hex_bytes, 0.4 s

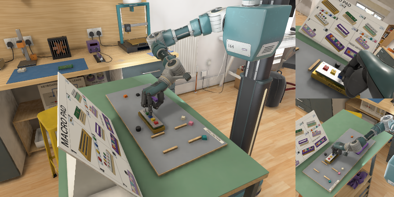R -13 443 671, -20 91 -36, -81 -36 -45, 0, tips 21 45 80, 17 48 125, 6 44 75, -10 40 66, -23 39 60. Base. Camera 501, -3 49 87, 100 6 0

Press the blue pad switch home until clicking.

75F84B71C800800800FFF800800800800800800800800800800800800800800800800800800
